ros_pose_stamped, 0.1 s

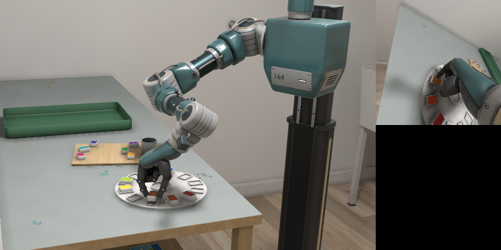R 593 -74 37, 0 0 -100, 50 -87 0, 7, tips 15 32 124, 15 66 126, 6 44 69, -10 41 61, -21 40 56. Base. Camera 1490 767 601, -74 -61 -30, -64 77 3
pose: {position: {x: 0.5927, y: -0.0742, z: 0.0367}, orientation: {x: 0.966, y: 0.257, z: -0.001, w: 0.001}}
gripper: {position: 0.0073}
thumb: {thumb_x: 0.0149, thumb_y: 0.0324, thumb_z: 0.1242}
index: {index_x: 0.0153, index_y: 0.0657, index_z: 0.1255}
middle: {middle_x: 0.0063, middle_y: 0.0438, middle_z: 0.0686}
ring: {ring_x: -0.0095, ring_y: 0.0409, ring_z: 0.0615}
little: {little_x: -0.0214, little_y: 0.0398, little_z: 0.0558}
base: {forward: 0.0000, left: 0.0000, turn_left: 0.000}

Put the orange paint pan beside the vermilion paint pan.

pose: {position: {x: 0.5937, y: -0.0751, z: 0.0341}, orientation: {x: 0.969, y: 0.249, z: -0.001, w: 0.000}}
gripper: {position: 0.0000}
thumb: {thumb_x: 0.0152, thumb_y: 0.0376, thumb_z: 0.1234}
index: {index_x: 0.0153, index_y: 0.0612, index_z: 0.1245}
middle: {middle_x: 0.0063, middle_y: 0.0438, middle_z: 0.0685}
ring: {ring_x: -0.0096, ring_y: 0.0410, ring_z: 0.0614}
little: {little_x: -0.0212, little_y: 0.0399, little_z: 0.0557}
base: {forward: 0.0000, left: 0.0001, turn_left: 0.000}
